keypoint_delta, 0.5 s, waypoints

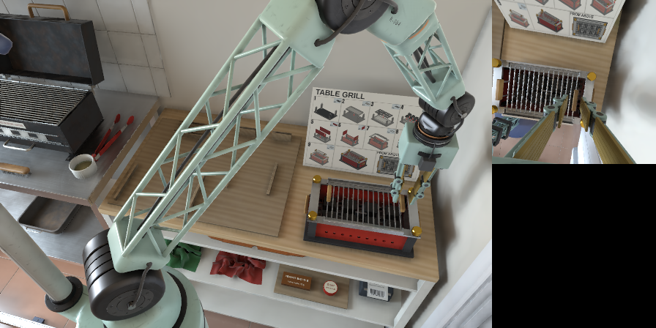R 422 867 678, -1 100 1, 98 1 -22, 34. Base. Camera 1054, -4 72 69, 100 5 0

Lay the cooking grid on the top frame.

R458422509474499506525500494 B500500500
